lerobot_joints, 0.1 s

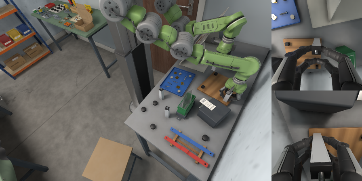R joints -24 48 -1 31 152 95 1, 593 40 41, -2 1 -100, -99 10 2, 14, tips 19 -13 144, 18 17 145, -18 4 141, -18 -4 141. L joints -2 -13 44 83 115 153 19, 455 188 138, -1 1 -100, 15 99 1, 14, tips 18 14 145, 18 -17 145, -18 -4 140, -18 4 140. Torso joints 802. Base. Camera 601 -597 817, -51 36 -78, 74 65 -18
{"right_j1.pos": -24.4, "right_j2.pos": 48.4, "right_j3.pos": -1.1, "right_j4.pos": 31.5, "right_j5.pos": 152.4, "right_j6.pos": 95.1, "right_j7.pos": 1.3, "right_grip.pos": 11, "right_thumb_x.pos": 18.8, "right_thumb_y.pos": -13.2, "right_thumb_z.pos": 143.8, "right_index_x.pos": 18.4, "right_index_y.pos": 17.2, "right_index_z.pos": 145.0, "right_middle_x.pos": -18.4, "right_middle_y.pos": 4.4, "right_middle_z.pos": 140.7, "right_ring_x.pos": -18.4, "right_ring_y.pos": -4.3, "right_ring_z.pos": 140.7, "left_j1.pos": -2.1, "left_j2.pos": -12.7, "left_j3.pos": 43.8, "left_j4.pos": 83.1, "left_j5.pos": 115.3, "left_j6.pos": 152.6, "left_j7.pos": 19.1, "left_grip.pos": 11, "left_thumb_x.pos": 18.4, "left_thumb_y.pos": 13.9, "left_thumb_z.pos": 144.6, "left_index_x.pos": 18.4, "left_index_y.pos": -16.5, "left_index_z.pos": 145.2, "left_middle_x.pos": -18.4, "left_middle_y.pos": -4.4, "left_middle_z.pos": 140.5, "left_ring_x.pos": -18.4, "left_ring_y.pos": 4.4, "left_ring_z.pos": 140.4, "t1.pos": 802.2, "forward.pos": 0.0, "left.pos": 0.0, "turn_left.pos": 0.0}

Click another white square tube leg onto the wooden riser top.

{"right_j1.pos": -24.4, "right_j2.pos": 48.2, "right_j3.pos": -0.9, "right_j4.pos": 31.6, "right_j5.pos": 152.3, "right_j6.pos": 95.4, "right_j7.pos": 1.3, "right_grip.pos": 0, "right_thumb_x.pos": 18.6, "right_thumb_y.pos": 24.6, "right_thumb_z.pos": 117.1, "right_index_x.pos": 18.4, "right_index_y.pos": -37.2, "right_index_z.pos": 99.8, "right_middle_x.pos": -18.4, "right_middle_y.pos": -36.5, "right_middle_z.pos": 103.8, "right_ring_x.pos": -18.4, "right_ring_y.pos": 36.5, "right_ring_z.pos": 103.8, "left_j1.pos": -2.2, "left_j2.pos": -12.1, "left_j3.pos": 42.5, "left_j4.pos": 83.5, "left_j5.pos": 115.8, "left_j6.pos": 152.0, "left_j7.pos": 21.7, "left_grip.pos": 0, "left_thumb_x.pos": 18.4, "left_thumb_y.pos": -25.1, "left_thumb_z.pos": 117.6, "left_index_x.pos": 18.4, "left_index_y.pos": 37.4, "left_index_z.pos": 98.3, "left_middle_x.pos": -18.4, "left_middle_y.pos": 35.3, "left_middle_z.pos": 104.7, "left_ring_x.pos": -18.4, "left_ring_y.pos": -35.3, "left_ring_z.pos": 104.7, "t1.pos": 802.1, "forward.pos": 0.0, "left.pos": 0.0, "turn_left.pos": 0.0}
